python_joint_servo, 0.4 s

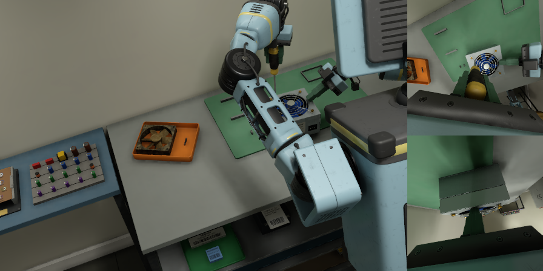R joints 85 25 -69 82 102 -54 -49, 554 22 113, 2 81 -59, -100 2 0, 0. L joints 133 17 -105 63 -68 91 11, 604 134 280, 1 -1 -100, -52 -85 0, 31. Torso joints 442. Base. Camera -572 575 1235, 69 -10 -71, -26 -96 -13
right.servo_j([1.491, 0.436, -1.206, 1.423, 1.783, -0.939, -0.854])
right.gripper.move(0.000)
left.servo_j([2.329, 0.301, -1.840, 1.091, -1.191, 1.591, 0.197])
left.gripper.move(0.031)
torso.move(0.442)
base.move(0.000, 0.000, 0.000)

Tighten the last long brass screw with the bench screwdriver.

right.servo_j([1.495, 0.434, -1.217, 1.418, 1.777, -0.943, -0.849])
left.servo_j([2.434, 0.290, -1.930, 1.278, -1.081, 1.509, 1.106])
left.gripper.move(0.000)
torso.move(0.441)
